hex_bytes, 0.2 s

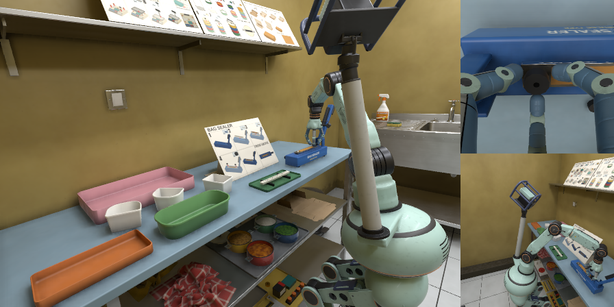R 490 343 1417, 0 100 0, -99 0 -16, 35, tips 0 -26 147, 23 13 147, -22 13 147. Base. Camera 435, -2 25 97, 100 7 0

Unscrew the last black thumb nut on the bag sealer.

8007FF8058027F2CE6C0E800800800800800800800800800800800800
